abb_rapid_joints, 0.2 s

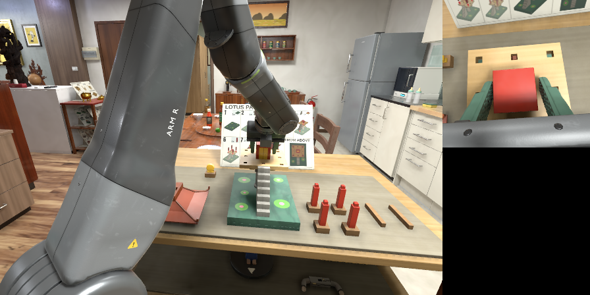R joints 35 34 92 -138 -30 -67, 616 -242 1036, 58 -1 -81, -1 -100 0, 60. Torso joints 473. Base. Camera -97 -183 1299, 93 11 -34, 11 -99 0
MoveAbsJ [35.1,34.1,92.2,-138.3,-29.5,-66.7], vmax, fine, tool0;
g_MoveTo 59.7;
Set_torso [472.6];
Set_base [0.0,0.0,0.0];

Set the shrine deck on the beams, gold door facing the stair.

MoveAbsJ [35.1,34.0,92.4,-138.4,-29.5,-66.7], vmax, fine, tool0;
Set_base [0.0,-0.1,0.0];
